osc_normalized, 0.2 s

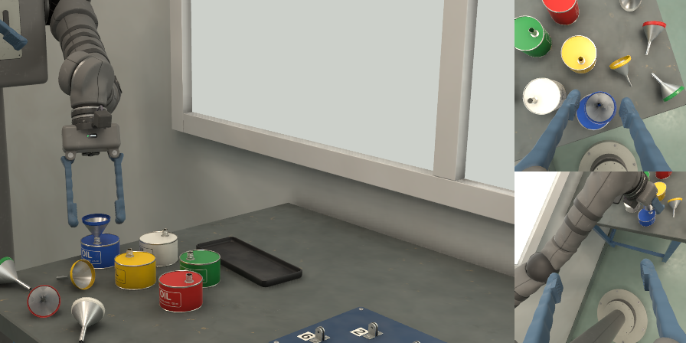R 415 -91 343, 34 54 -77, 52 -79 -32, 124. L 715 -61 93, 35 -15 -92, -41 -91 0, 64. Camera 1978 -739 549, -75 62 -26, 63 77 1

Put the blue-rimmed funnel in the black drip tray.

[0.000, 0.000, 0.000, 0.000, 0.000, 0.000, -1.00, 0.004, 0.000, -0.009, 0.000, 0.000, 0.000, -0.03]
